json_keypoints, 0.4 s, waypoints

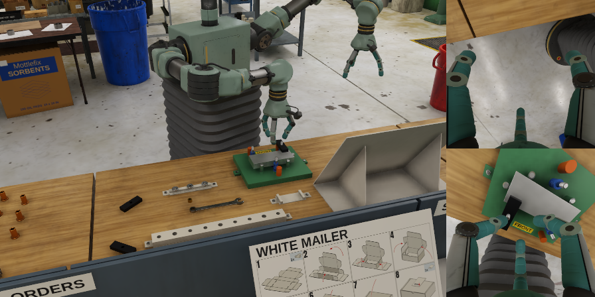R 413 17 103, 0 0 -100, -37 -93 0, 48, tips 0 -32 146, 27 16 147, -28 16 147. L 375 477 234, 0 0 -100, 0 -100 0, 142, tips 0 82 147, 71 -41 147, -71 -41 147. Base. Camera 1321 -791 788, -72 46 -52, 56 83 -3
{"right": {"points": [412.8, 17.6, 223.3, 425.2, 48.7, 103.2, 400.0, -14.1, 103.4], "thumb": [0.0, -32.0, 146.4], "index": [27.2, 15.8, 146.5], "middle": [-27.9, 15.9, 146.6]}, "left": {"points": [375.3, 477.3, 354.2, 375.2, 396.0, 234.4, 375.2, 558.1, 234.1], "thumb": [0.0, 82.0, 146.6], "index": [71.1, -41.0, 146.5], "middle": [-71.1, -41.0, 146.5]}, "base": [0.0, 0.0, 0.000]}

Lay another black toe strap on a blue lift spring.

{"right": {"points": [390.9, -145.2, 216.6, 411.0, -118.2, 96.5, 369.8, -172.1, 96.7], "thumb": [0.0, -32.7, 146.3], "index": [27.0, 16.3, 146.4], "middle": [-27.2, 15.9, 146.4]}, "left": {"points": [375.7, 476.6, 354.3, 375.6, 395.5, 234.3, 375.5, 557.6, 234.3]}, "base": [0.0, -0.1, 0.000]}
